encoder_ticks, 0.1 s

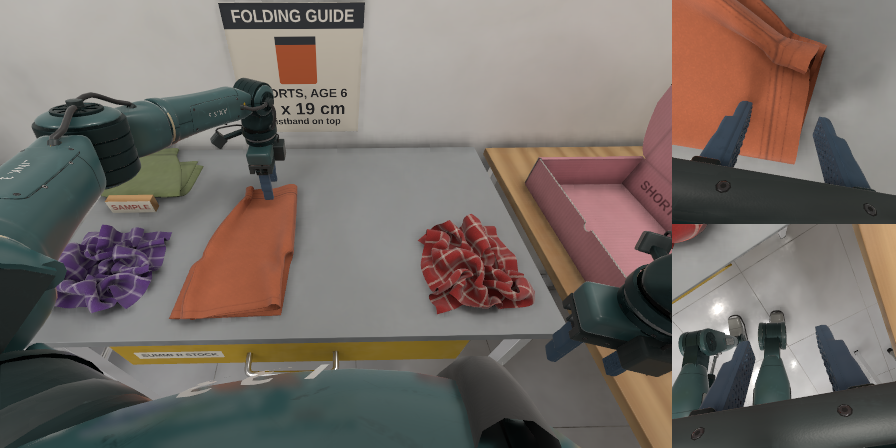R joints 90 56 -100 128 -97 82 -115, 351 -200 912, 1 -1 -100, 12 -99 1, 56. L joints 74 40 -87 48 -93 78 -60, 575 385 819, -4 -3 -100, 92 38 -4, 56. Torso joints 392. Base. Head 22 48. Camera 102 30 1318, 62 25 -74, 37 -93 0
3071,2683,910,3499,948,2986,744,56,2889,2501,1060,2592,995,2938,1370,56,392,0,0,2048,2298,2594

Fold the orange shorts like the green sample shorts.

3071,2683,910,3499,948,2986,744,56,2881,2492,1060,2576,995,2928,1362,56,392,0,0,2048,2298,2594
